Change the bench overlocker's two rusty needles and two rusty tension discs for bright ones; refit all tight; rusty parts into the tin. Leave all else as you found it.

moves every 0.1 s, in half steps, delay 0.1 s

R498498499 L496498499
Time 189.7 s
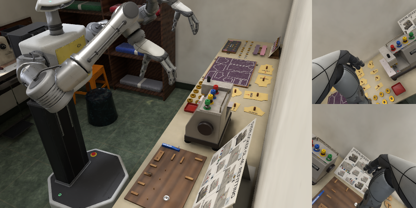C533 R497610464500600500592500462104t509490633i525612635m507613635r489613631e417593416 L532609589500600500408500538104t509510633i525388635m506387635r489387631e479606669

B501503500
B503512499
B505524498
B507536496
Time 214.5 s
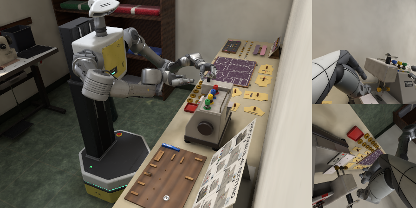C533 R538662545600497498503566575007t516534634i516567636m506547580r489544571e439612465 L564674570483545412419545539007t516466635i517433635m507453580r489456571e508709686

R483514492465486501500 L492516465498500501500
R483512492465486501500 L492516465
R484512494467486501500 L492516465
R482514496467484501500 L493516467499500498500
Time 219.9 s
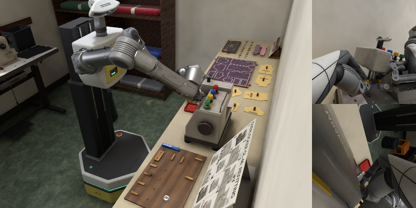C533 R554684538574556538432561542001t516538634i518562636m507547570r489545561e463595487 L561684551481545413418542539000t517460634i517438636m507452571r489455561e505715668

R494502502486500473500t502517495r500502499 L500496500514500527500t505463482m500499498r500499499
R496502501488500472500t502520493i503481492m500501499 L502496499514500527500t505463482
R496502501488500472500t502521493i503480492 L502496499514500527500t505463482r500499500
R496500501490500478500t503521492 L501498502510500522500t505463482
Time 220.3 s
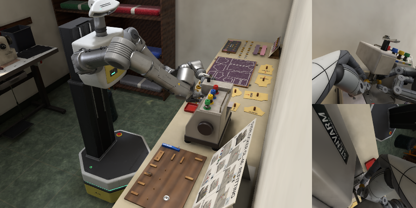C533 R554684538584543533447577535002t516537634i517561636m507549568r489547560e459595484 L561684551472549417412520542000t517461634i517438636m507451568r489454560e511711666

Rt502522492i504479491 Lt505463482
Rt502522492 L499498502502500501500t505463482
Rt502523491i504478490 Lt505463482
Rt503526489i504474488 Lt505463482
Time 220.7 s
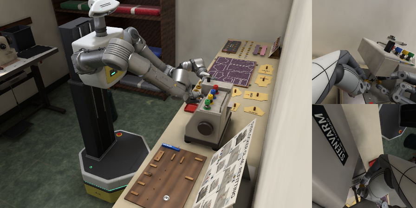C533 R554684538587538532452582532002t516538634i518561636m507549568r489547560e459595484 L561684551468549419410512543000t517460634i517437636m507451568r489453560e512710666

R498500499496500493500t503527489 L500498500504500507500t504468486i506531485
R496502499491500484500t503525490 L500498500509500518500t503472488i505528487m500500499
R496502501490500478500t503524491i502476489 L502498499514500527500t503474489i505525489
R496502501489500476500t503522491i502478490 L502498499515500531500t503476490i504523490
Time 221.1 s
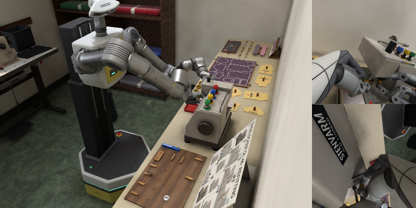C533 R554684538589533531459586529001t516538634i519561636m507549568r489547560e458595483 L561684551464550421410502543000t517461635i518437636m507451568r489453560e516707665

R496500501489500476500t503521492i503479491 L502498499514500529500t503477491i503522491
R496500501487500476500t503520492i504481492 L502498499514500529500t503478492i504520492
R496500501487500476500t503519493 L502498499514500529500t503479492
R496502499489500476500t503518494 L502498499516500529500t503479493i504519493
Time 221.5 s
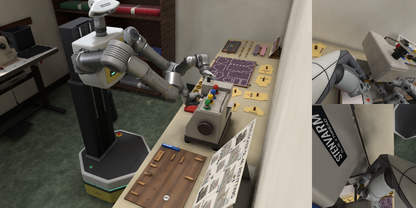C533 R554684539594519529475594521000t517539634i522562636m507549567r489547560e458596482 L561684551452548426412477542001t517461635i517437636m507451567r489453560e521702662

R496504499489500476500t503517494i499481492 L502498499517500531500t503479493
R496504501489500476500t503516494 L502498499514500529500t503479493i501518493
R496504501489500476500 L500498500514500529500
R496502501487500476500i501482493 L500498500514500529500t503479493
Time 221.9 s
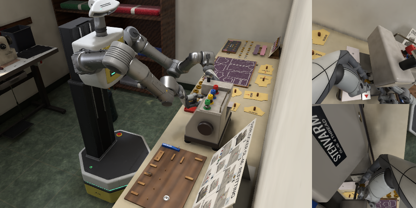C533 R554685538596504528492599513001t517538634i519562636m507549567r489547560e460599482 L561684551442544432420453538001t516462635i519438636m507451567r489453560e526696659

R496502501487500476500t504517494e512526499 L502500499514502529500t503480493
R496502501489500476500t504517494e508540490 L502500499515502531500
R496500501493500481500t504517494e503540487 L500498500513500524500
hold
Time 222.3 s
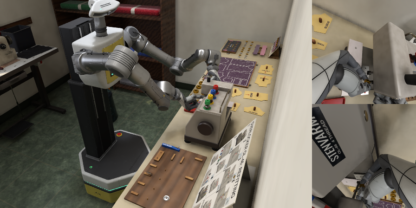C533 R554685538595490528509599504002t516538634i518562636m507549567r489547560e462604481 L561684551432536436434432532001t516462635i518438636m507451567r489453560e530691655

hold
L499498502500500500500
hold
hold
Rt502509498i501491497 Lt502490497i501509497
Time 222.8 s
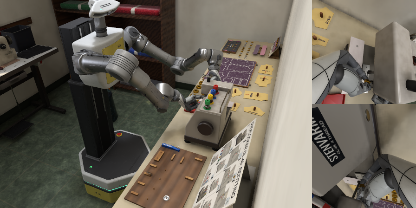C533 R554685538595488528511599504003t516537634i518563636m507549567r489547560e461605481 L561684551431536437435430531002t516462635i518437636m507451567r489453560e530690654

Rt500499500i500499500 Lt500499500i500501500
Ri500501500 Lt500501500i500499500
L498498501
Rt500499500i500500499 Lt500501500i500499500
Ri500500499
Rt499497500i499503500 Lt499505499i499495499m500500501
Lm500500502r500502505
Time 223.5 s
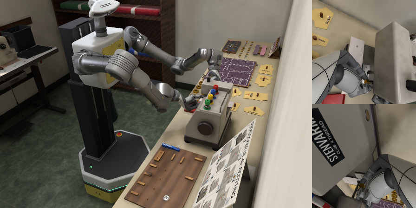C533 R554685538595488528511599504005t516536634i518565636m507549567r489547560e461605481 L561684551431536437435430531005t516464635i518435636m507451567r489453560e530690654

Rt500499500i500503500 Lt500503499i499497499m500502508
Ri500502500m500499505r500498504 Lm500501505r500501506
Rr500497507 Lt500499500m500501508r500501506
Rt500499500i499500500m500499508r500497507 Lt500499500m500500505r500501505
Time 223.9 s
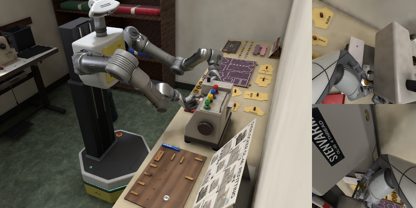C533 R553685538595488528511599504008t516534634i517568636m507548570r489546562e461605481 L561684551431536437435430531010t516468634i517431635m507453573r489455566e530690654

Rt500499500r500499506 Lm500500506r500501504
Rm500501504r500500504 Lt500499500m500500502
Rm500500502r500500503 Lm499500502
Rm500500502
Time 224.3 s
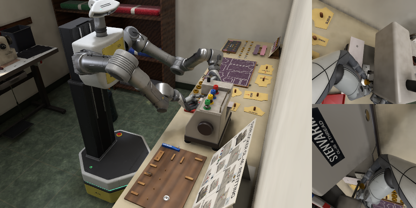C533 R554685538595488528511599504009t516533634i516568636m507548576r489544570e461605481 L561684551431536437435430531008t516467634i517431635m507453579r489456571e530690654

Rm499500502
R499500502m499500502r500500501
Rm500500502
hold
hold
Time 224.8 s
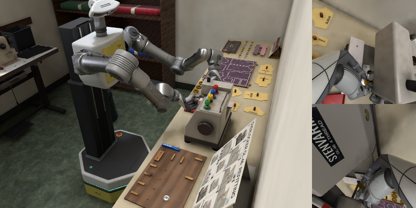C533 R554685538595488528511599504009t516533634i516568636m507547579r489544571e461605481 L561684551431536437435430531008t516467634i517431635m506453580r489456571e530690654

R480500495m500500501e488514485 L512490515
R462502492e470524467 L527482530499500498500
R454500490501500502500e460524461 L531478537498500492500
R450494491504500507500e455510465 L527480538494500485500
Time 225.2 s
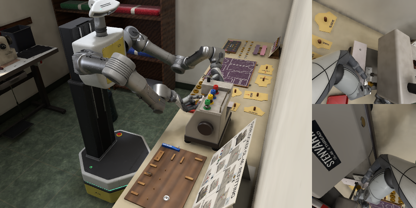C533 R547686537595489528510599504009t516533634i516568636m507547580r489544571e456608476 L566682556432537437434432531008t516467634i517431635m506453580r489456571e532688657

R443482497509500516500e451480474 L521484540489500476500
R440472500511500524500 L512488536487502468500
R440470502511500526500 L508490535484502465500
R449472502511500524500 L505490532485500467500
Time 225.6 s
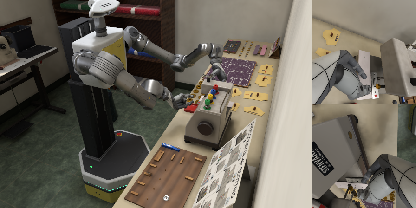C533 R535682536596502528495599511009t516533634i516568636m507547580r489544571e445600472 L570679563441545433421451538008t516467634i517431635m506453580r489456571e530691666

R469482502509500516500 L505492532485500467500
L505492532485500467500
L507492533485500467500
L507492533485502467500e471530524
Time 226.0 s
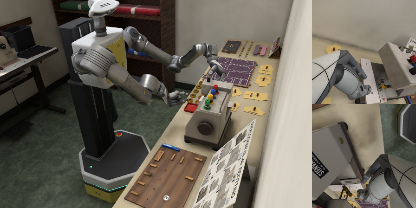C533 R531680536596508528488598515009t516533634i516568636m507547580r489544571e442595472 L573678570453551428412477541008t516467634i517431635m506453580r489456571e524696674

L505492532487502466500e471528522
L504494528487500468500
L503494518491500482500
R498498501 L500498506496500495500
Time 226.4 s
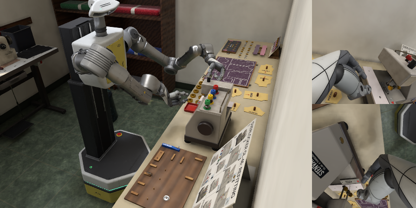C533 R531680536596507528488598515009t516533634i516568636m507547580r489544571e442595472 L574677576464553424410500543008t516467634i517431635m506453580r489456571e519701679

hold
hold
hold
Lt499505501i499494502
Lt497518502i499480503
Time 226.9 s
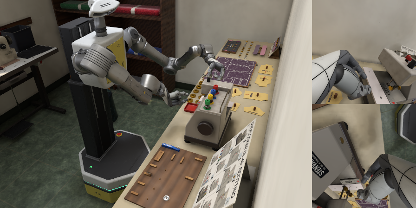C533 R531680536596507528488598515009t516533634i516568636m507547580r489544571e442595472 L574677576464553423410500543009t516467634i517430636m506453580r489456571e519702679

Lt495532501i499466501
Lt494537498i500464497
Lt496528497i501475496
hold
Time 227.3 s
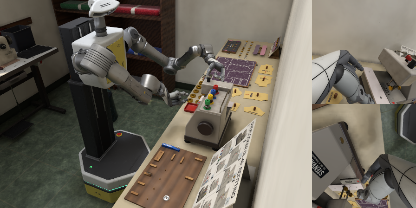C533 R531680536596507528488598515009t516533634i516568636m507547580r489544571e442595472 L574677576464553424410500543067t509505634i516391635m506453580r489456571e519701679

hold
hold
R480496503t500499500i500501500 Lt500498501i499502501
R462494506t499495500i500505500 Lt501494501i500505502
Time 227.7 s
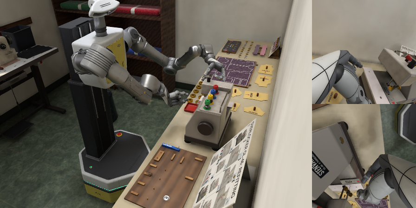C533 R530680536596507528488598515009t516533634i516568636m507547580r489544571e441595472 L575677576464553424410500543073t509510633i517388634m506453580r489456571e519701679

R455492508t499492500i500508500 Lt502491501i500508501
R460492507t498490500i499511500 Lt502490500i500510500
R476496504t498489500i499511500 Lt501493500i500508499
R490498503t498489500i500511500 Li500505499
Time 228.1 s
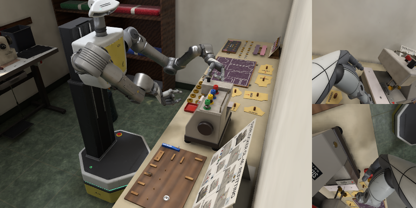C533 R522678538596507528488598515024t514523634i516579636m507547580r489544571e437594471 L574677576464553424410500543055t510498635i516401636m506453580r489456571e519701679

Rt498489500i500511500 Lt501498498i500505499
Rt498489500i500511500 Lt501495500i500507497
Rt498488500i500512500 Lt502491496i500510493
Rt498488500i500511500 Lt503490493i500510490
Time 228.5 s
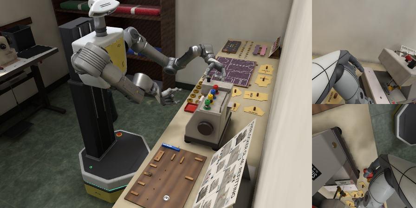C533 R522679538596507528488598515045t512509634i516593636m507547580r489544571e437594471 L574677576464553424410500543046t511493634i517409632m506453580r489456571e519701679

Rt498489499i500511499 Lt503489490i500510491
Rt498489499i500511499 Lt502490492i500510495
R499498504t498491499i500509499 Lt502490495i501510498
R500498515500496500500t499494500 Lt501492498i501510500
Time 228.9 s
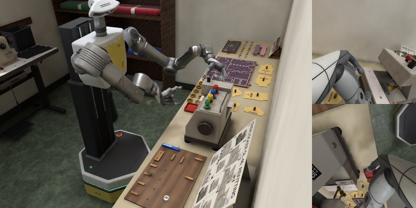C533 R522678538596507528488598515066t510495634i516607635m507547580r489544571e437594471 L574677576464553424410500543026t515480623i517422624m506453580r489456571e519701679

R501502533503488503500e519500509 Li501510500
R499506556504478507500e531500516 Lt501496500i501505500
R496510578505470511500e546502523 Lt501496500i501506500
R490516594506462515500e555504526 Lt501495500i501505500
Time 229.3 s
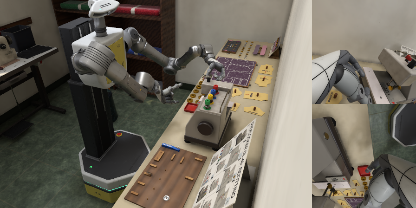C533 R522680550590511542481597515070t509493634i516609635m507547580r489544571e444593474 L574677576464553424410500543016t516474623i518430624m506453580r489456571e519702679

R479524605504456522500e563508533 Lt501495500
R467532606497452526500 Lt501495500
R456540603489448530500 Lt501495500
R447548593480446534500e580518557 Lt500499499i500501499
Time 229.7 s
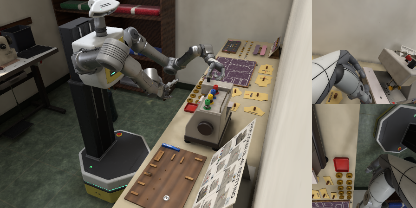C533 R515688573567527569460592503069t509493634i516609635m507547580r489544571e458594484 L574677576464553424410500543008t517468623i519434624m506453580r489456571e519702679

R444554577470448535500e582526565 Lt500496499i500504498m500500499r500500499
R452560552459452532500e582530573 Lt500497500i499500500m500500501r500500501
R464558535449458526500e580532582
R482554517441466518500e576534589
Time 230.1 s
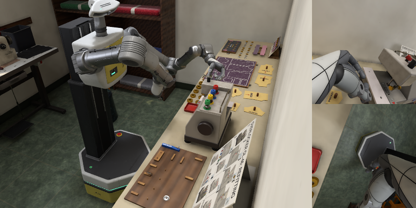C533 R503702586531560574446575462069t509493634i516609635m507547580r489544571e476598500 L575677576464553424410500543004t517464622i518435624m506454580r489456571e519701679

R502544506434474510500e571536595
R522530496431482498500e564538597
R536518486428490488500e554534599
R545508475428498480500e544528602
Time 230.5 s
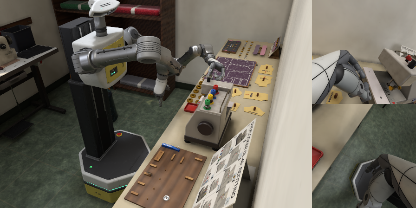C533 R507710584521589540453545424069t509493634i516609635m507547580r489544571e489605520 L575677576464553423410500543004t517464622i518434624m506454580r489456572e519702679

R550496470431504473500e536530594
R549482474435506468500e528528588
R547472483442508464500e522528581
R542464493452508461500e516524574
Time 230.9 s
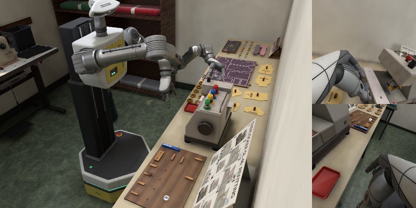C533 R519707577541591496457515411069t509493634i516609635m507547580r489544571e495611538 L574677576464553423410500543004t517464622i518434624m506454580r489456572e519702679

R532462502461506463500e511520563
R524466504469506469500e508518552
R516472504479504477500e505514540
R509482504487504483500e502510524
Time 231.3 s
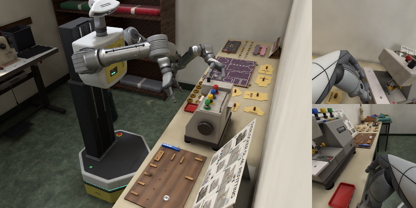C533 R526700577559576474455504411069t509493634i516609635m507547580r489544571e497613549 L575677576464553423410500543004t517464622i518434624m506454580r489456572e519701679

R502490501494502491500e501506512
R498496501497500497500e501506504
Re501502502
hold
